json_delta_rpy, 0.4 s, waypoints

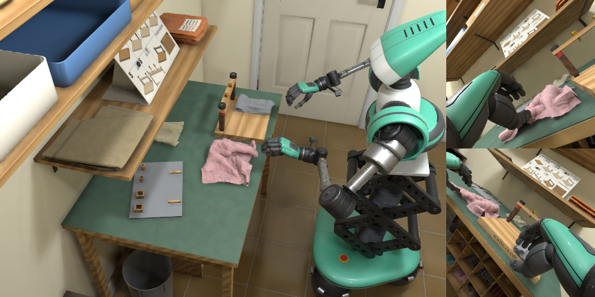R 444 -229 94, 49 31 -81, 69 43 58, 30, tips 15 24 124, 21 69 125, 4 69 125, -13 69 122, -28 71 109. L 511 96 76, 85 7 -53, -53 -4 -85, 29, tips 15 -25 124, 21 -69 125, 4 -69 125, -13 -70 122, -28 -72 109. Base. Camera 355 1416 1286, 19 -71 -67, -97 -26 0

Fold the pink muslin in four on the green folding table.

{"right": {"position": {"x": -0.2, "y": -1.3, "z": -0.3}, "rotation": {"roll": 0.1, "pitch": 0.0, "yaw": 0.0}, "thumb": {"thumb_x": -0.2, "thumb_y": 0.1, "thumb_z": 0.0}, "index": {"index_x": 0.0, "index_y": -0.1, "index_z": 0.0}, "middle": {"middle_x": 0.0, "middle_y": 0.1, "middle_z": 0.0}, "ring": {"ring_x": 0.3, "ring_y": 0.1, "ring_z": -0.2}, "little": {"little_x": -0.6, "little_y": 0.8, "little_z": 0.6}}, "left": {"position": {"x": -0.2, "y": -1.2, "z": 0.3}, "rotation": {"roll": 0.1, "pitch": 0.0, "yaw": 0.0}, "thumb": {"thumb_x": 0.1, "thumb_y": 0.6, "thumb_z": 0.3}, "index": {"index_x": 0.6, "index_y": -0.8, "index_z": 0.6}, "middle": {"middle_x": 0.1, "middle_y": 0.0, "middle_z": 0.5}, "ring": {"ring_x": 0.0, "ring_y": -0.1, "ring_z": 0.0}, "little": {"little_x": 0.1, "little_y": -0.1, "little_z": 0.0}}, "base": {"forward": 6.9, "left": 85.1, "turn_left": 0.1}}
